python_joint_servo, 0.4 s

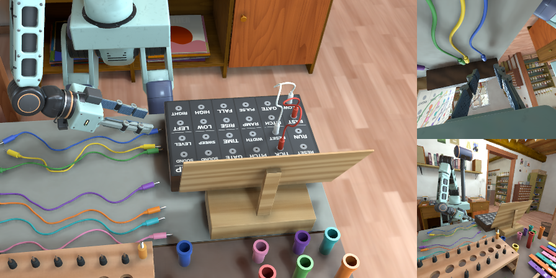R joints 17 43 -5 115 50 74 16, 381 74 58, -18 83 -53, -97 -22 -1, 42. Torso joints 263. Base. Camera 1192 105 933, -64 11 -76, 11 99 5
arm.servo_j([0.297, 0.753, -0.093, 2.011, 0.881, 1.293, 0.279])
arm.gripper.move(0.042)
torso.move(0.263)
base.move(0.000, 0.000, 0.000)

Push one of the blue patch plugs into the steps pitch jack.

arm.servo_j([0.293, 0.760, -0.095, 2.014, 0.890, 1.288, 0.288])
